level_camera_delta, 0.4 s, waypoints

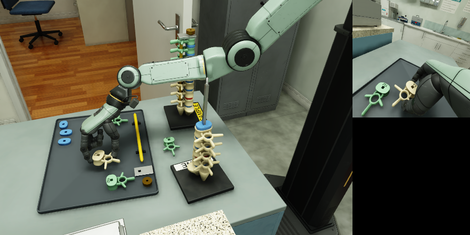R -233 633 636, 8 94 -33, -95 -3 -31, 33, tips 20 19 149, 20 91 150, 8 53 82, -14 49 73. Base. Camera 686, 0 60 80, 100 0 0

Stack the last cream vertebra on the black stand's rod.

R500492500500500500486t501515498i502484497m500500496r500501497 B500500500
